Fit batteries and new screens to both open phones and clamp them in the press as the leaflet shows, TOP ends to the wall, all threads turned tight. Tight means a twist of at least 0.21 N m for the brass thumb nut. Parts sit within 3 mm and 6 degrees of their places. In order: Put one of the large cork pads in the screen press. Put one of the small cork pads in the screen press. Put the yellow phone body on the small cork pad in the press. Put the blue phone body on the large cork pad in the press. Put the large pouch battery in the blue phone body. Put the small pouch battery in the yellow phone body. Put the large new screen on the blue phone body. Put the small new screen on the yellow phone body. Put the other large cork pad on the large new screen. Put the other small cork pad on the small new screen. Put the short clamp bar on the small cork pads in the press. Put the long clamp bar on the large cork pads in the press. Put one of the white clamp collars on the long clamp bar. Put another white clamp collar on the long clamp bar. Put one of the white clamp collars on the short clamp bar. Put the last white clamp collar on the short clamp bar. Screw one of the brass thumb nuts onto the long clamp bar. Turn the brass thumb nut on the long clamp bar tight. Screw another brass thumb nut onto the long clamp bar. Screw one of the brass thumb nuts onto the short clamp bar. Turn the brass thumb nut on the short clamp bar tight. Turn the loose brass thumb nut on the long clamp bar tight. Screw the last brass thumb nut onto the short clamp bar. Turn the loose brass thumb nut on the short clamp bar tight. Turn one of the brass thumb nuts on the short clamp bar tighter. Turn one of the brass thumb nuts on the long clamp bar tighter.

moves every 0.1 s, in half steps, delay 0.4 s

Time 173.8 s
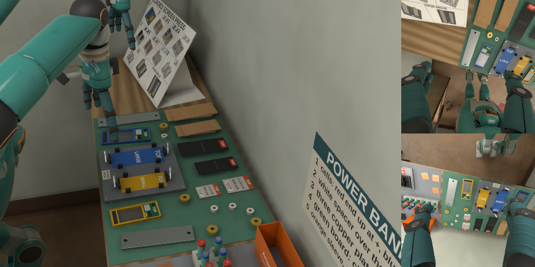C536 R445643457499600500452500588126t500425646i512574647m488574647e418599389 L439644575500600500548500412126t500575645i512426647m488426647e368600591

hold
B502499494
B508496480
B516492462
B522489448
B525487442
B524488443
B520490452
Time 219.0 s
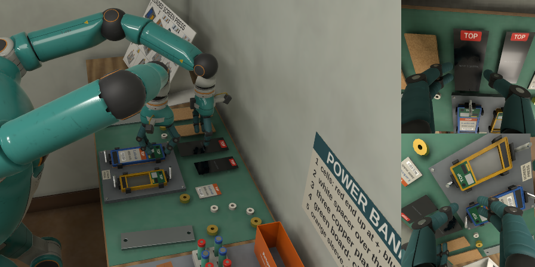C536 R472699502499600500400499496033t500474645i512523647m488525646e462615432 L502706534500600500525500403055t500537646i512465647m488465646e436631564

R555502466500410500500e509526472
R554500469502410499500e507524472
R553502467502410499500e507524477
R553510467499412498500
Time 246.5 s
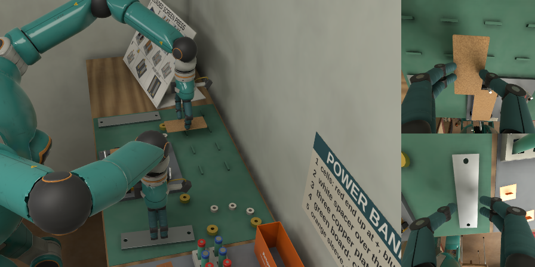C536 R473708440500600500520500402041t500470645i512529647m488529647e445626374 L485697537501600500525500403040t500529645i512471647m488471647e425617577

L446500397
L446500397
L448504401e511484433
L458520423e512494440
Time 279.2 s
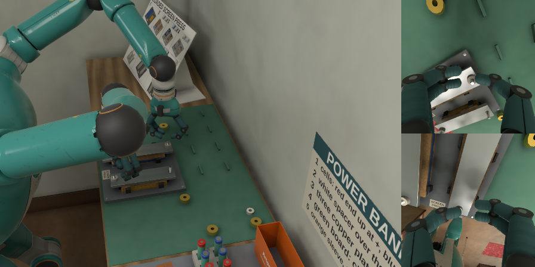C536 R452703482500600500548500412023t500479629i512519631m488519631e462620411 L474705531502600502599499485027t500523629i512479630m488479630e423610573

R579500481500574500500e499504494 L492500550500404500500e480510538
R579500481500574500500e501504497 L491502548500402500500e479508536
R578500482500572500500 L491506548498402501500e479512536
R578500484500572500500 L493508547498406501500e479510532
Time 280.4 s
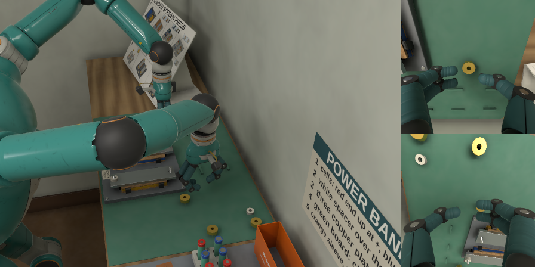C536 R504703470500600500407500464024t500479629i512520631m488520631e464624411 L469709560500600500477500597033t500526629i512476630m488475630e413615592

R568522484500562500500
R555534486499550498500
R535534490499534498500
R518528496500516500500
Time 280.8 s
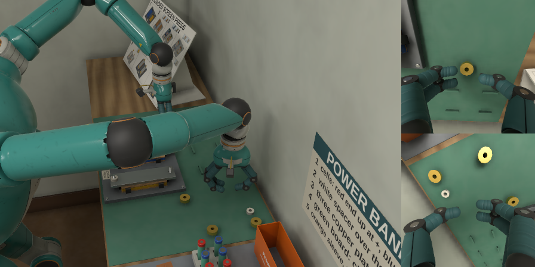C536 R522703466499600500402499519024t500479629i512520631m488520631e467630419 L469710560500600500475500597033t500526629i512476630m488475630e413615592

R508516498500506500500
R502506499
hold
hold
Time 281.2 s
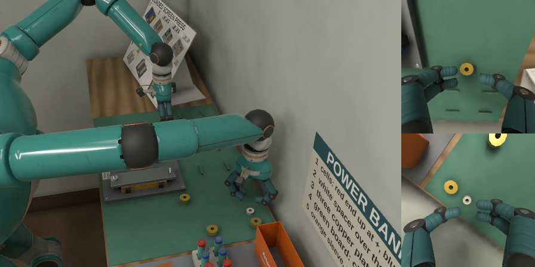C536 R532710463499600500413500550024t500479629i512520631m488520631e469638426 L469710560500600500475500597033t500526629i512476630m488475630e413615592

R499508503
R498520505
R497530503
R499532503
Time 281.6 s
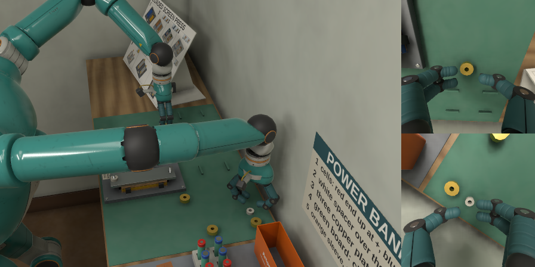C536 R532711463499600500414500551024t500479629i512520631m488520631e469638426 L469710560500600500475500597033t500526629i512476630m488475630e413615592

R500526500
R502518499t500506500i500496500m500496500
R502508499i500495500m500495500
R500504500i500495500m500495500
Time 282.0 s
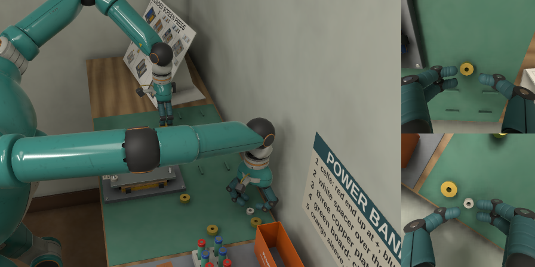C536 R532716464499600500414500551024t500479629i512520631m488520631e469641427 L469710560500600500475500597033t500526629i512476630m488475630e413615592

Rt500503500i500495500m500495500
Rt500502500i500495500m500495500
Rt500502500i500495500m500495500
Rt500503500i500495500m500495500
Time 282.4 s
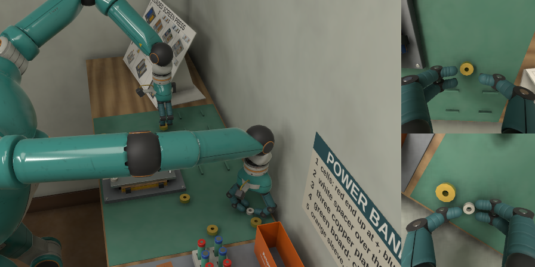C536 R532719464500600500414500551016t500484629i512517631m488517631e470643427 L469710560500600500475500597033t500526629i512476630m488475630e413615592

Rt500500499i500499499m500499499
Rt500502498i500498498m500498498
Rt500504497i500497497m500496497
hold
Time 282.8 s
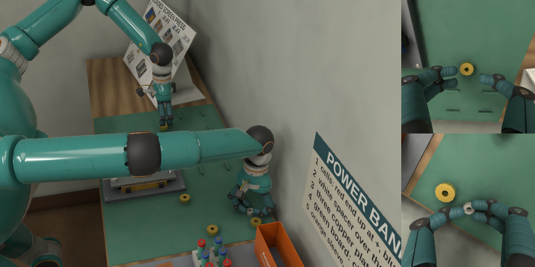C536 R532719464500600500414500551010t500485630i512513631m488513631e470643427 L469710560500600500475500597033t500526629i512476630m488475630e413615592

R500498500t500505497i500495498m500495498
R500496500
R498484501
R495470503500498500500i500496498
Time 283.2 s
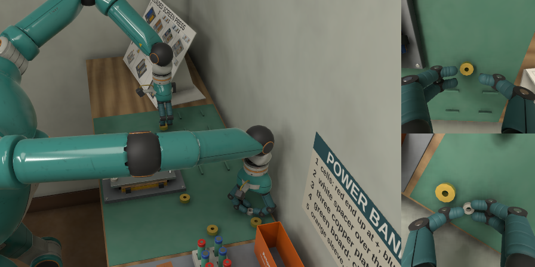C536 R532719464500600500414500551010t500485629i512512630m488512631e470643427 L469710560500600500475500597033t500526629i512476630m488475630e413615592

R482452513500490500500e492456488
R461442525500482500500
R438444537500472500500
R423454549500464500500
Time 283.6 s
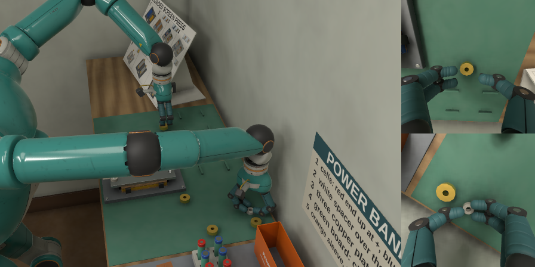C536 R532717464499600500414500551010t500485629i512512631m488512631e469640426 L469710560500600500475500597033t500526629i512476630m488475630e413615592

R412474554500460500500
R409490555500460500500
R407496556500458500500 L500500500
R407498556500458500500
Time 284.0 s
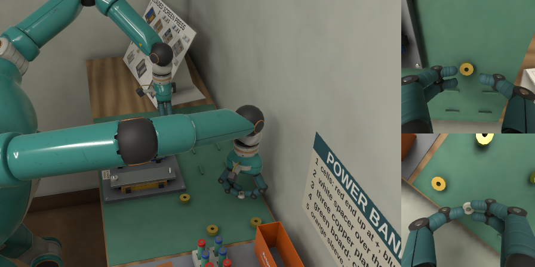C536 R521705471500600500406500535010t500485629i512512631m488512631e467628421 L469710560500600500475500597033t500526629i512476630m488475630e413615592

R409500555501458502500
R411500554501458502500
R420502550500462500500e495482527
R432500543500470500500
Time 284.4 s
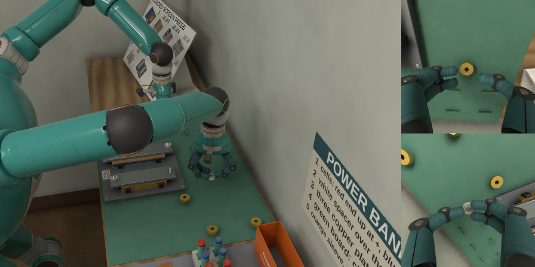C536 R501703483501600500400501504010t500485629i512512631m488512631e464621421 L469710560500600500475500597033t500526629i512476630m488475630e413615592

R453502528499480503500
R472508515499488503500
R490504507
hold
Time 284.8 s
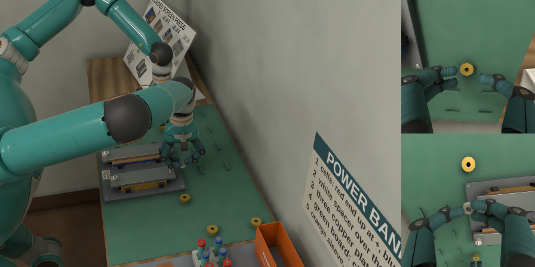C536 R482703494501600500403501475010t500485629i512512631m488512631e463618426 L469710560500600500475500597033t500526629i512476630m488475630e413615592

hold
hold
R503502492503500501500
R505504487
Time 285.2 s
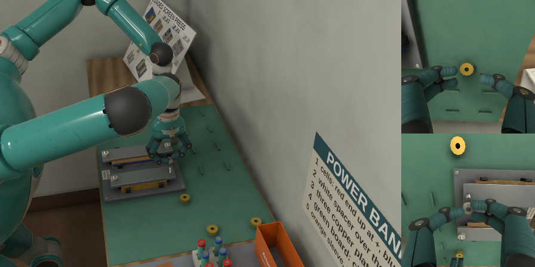C536 R477704497500600500406500467010t500485629i512512631m488512631e464618428 L469710560500600500475500597033t500526629i512476630m488475630e413615592

R504506485501500502500
R504506489
R502506495
R499508498
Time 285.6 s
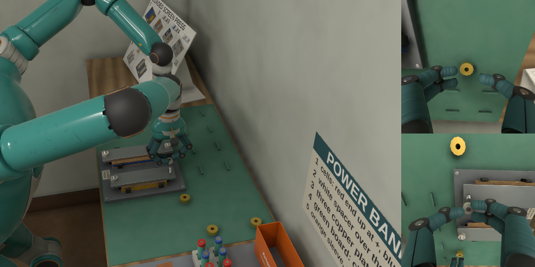C536 R477704496499600501406500467010t500485629i512512631m488512631e464619426 L469710560500600500475500597033t500526629i512476630m488475630e413615592

R500508500
R500508500
R500508500
R500508500
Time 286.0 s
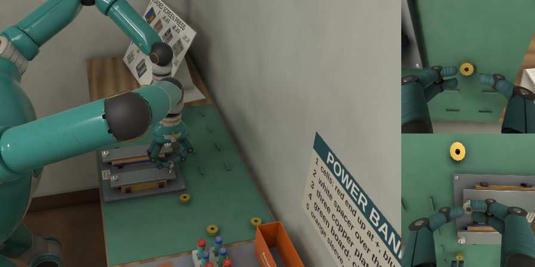C536 R478706494499600501406499467010t500485629i512512631m488512631e464619425 L469710560500600500475500597033t500526629i512476630m488475630e413615592

hold
R500502500
hold
hold
